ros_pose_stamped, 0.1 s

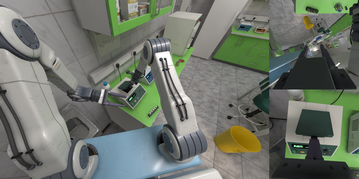R 812 -79 1004, 28 28 -92, 71 -71 0, 0. L 536 -2 1186, -10 -90 -43, 90 -27 35, 44. Camera 236 -14 1634, 64 -12 -76, -18 -98 0
right_pose: {position: {x: 0.8120, y: -0.0789, z: 1.0043}, orientation: {x: -0.906, y: -0.374, z: -0.184, w: 0.076}}
right_gripper: {position: 0.0000}
left_pose: {position: {x: 0.5355, y: -0.0024, z: 1.1860}, orientation: {x: 0.730, y: 0.428, z: -0.319, w: 0.427}}
left_gripper: {position: 0.0438}

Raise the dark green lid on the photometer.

right_pose: {position: {x: 0.8378, y: -0.0522, z: 1.0448}, orientation: {x: -0.898, y: -0.372, z: -0.218, w: 0.090}}
left_pose: {position: {x: 0.5425, y: -0.0270, z: 1.1696}, orientation: {x: 0.787, y: 0.355, z: -0.301, w: 0.404}}
left_gripper: {position: 0.0347}
